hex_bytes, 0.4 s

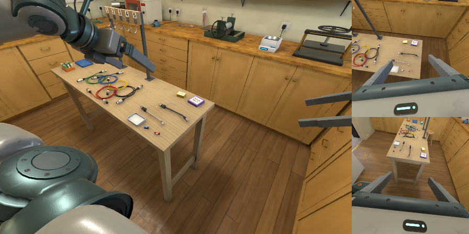R 436 333 393, -62 61 50, 63 0 78, 128. L -137 218 491, 38 69 62, 90 -11 -43, 127. Camera 1422, 0 67 74, 100 0 0

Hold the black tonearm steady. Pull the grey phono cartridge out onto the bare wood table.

88A7CEACE7A182384927E8737B4ACC90A7B4716406
